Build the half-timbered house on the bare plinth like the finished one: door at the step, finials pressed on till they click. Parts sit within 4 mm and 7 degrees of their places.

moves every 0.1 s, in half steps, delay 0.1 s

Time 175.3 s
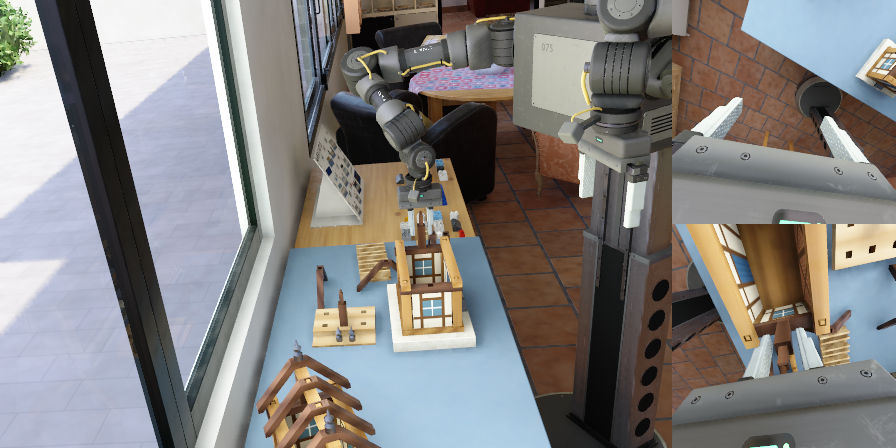C525 R539694640500600500400500502034e510594684 L596613482500600500479500598110e656534474

R498408499e496420498
R488400493
R474412485502500501500
R451440471
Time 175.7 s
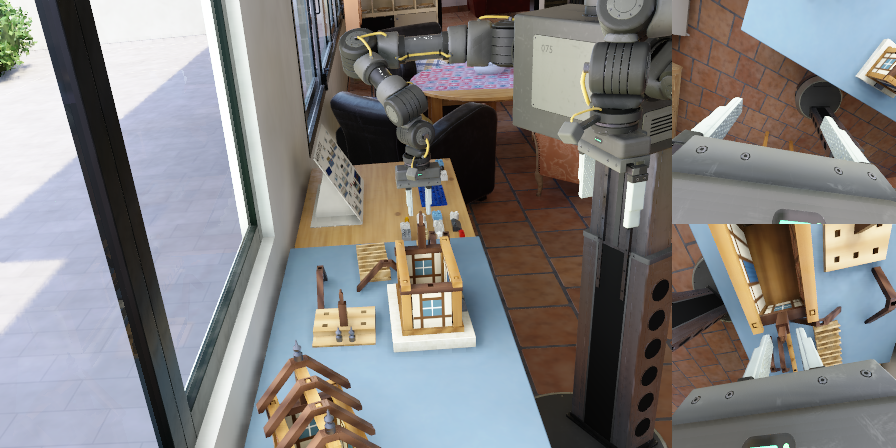C525 R538678639500600500400500502034e509580685 L596613482500600500479500598110e656535474

R424472458
R405496447500502500500
R399512445e495498465
R398518442500502500500
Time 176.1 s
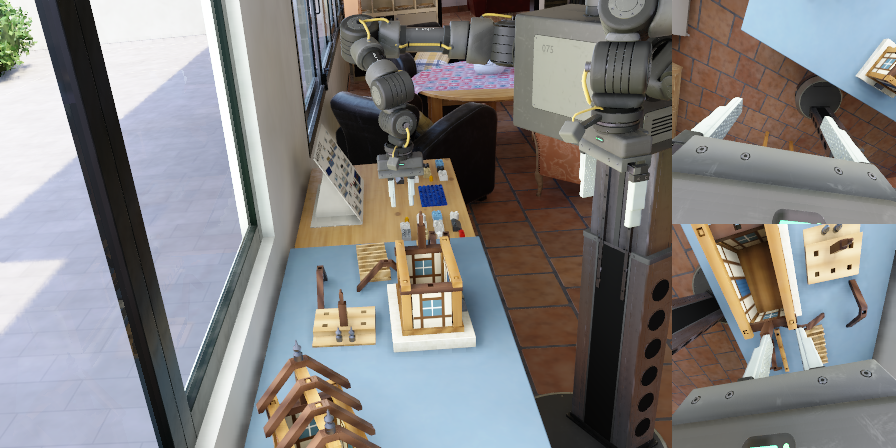C525 R525670631500600500400500502034e510574683 L596613482500600500479500598110e656535474

R400520443500502500500
R403524442
R402532444499502502500
R409540449
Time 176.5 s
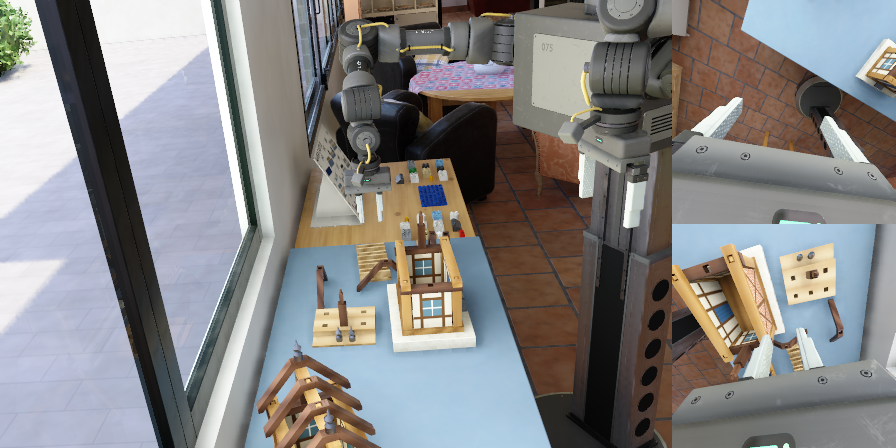C525 R504674619501600501400501504034e509576672 L596613482500600500479500598110e656534473

R417542455499502502500
R433538463
R452530474
R472518484
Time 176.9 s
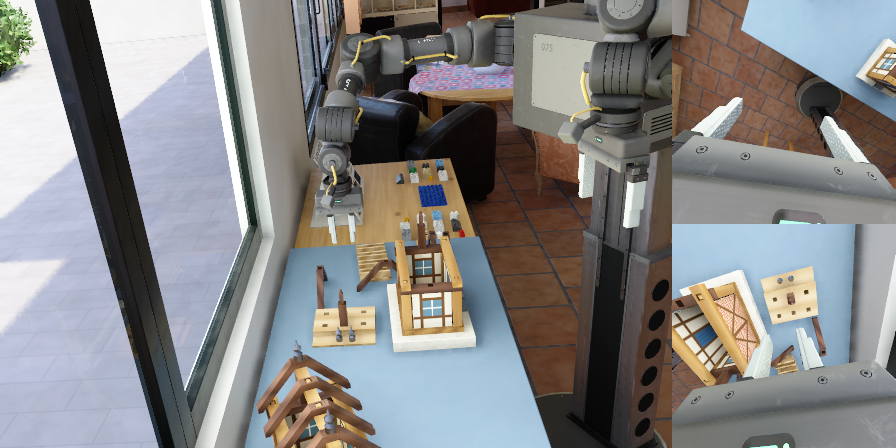C525 R487682610501600500400501505034e509582658 L595613482500600500479500598110e656534474

R486508492
hold
hold
hold
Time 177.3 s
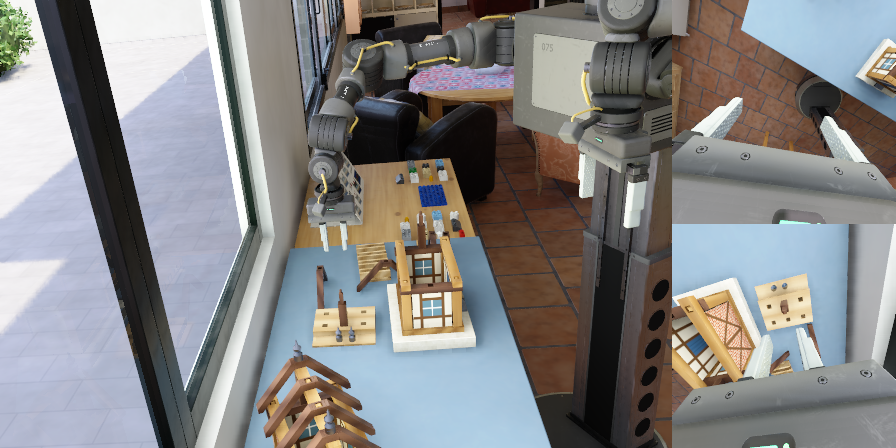C525 R484684607500600500400500505034e510585654 L596613482500600500479500598110e656534474

hold
R500502500
R500508500e499506502 L500508500e500510500
R500522500e499518502 L500522500e500524500
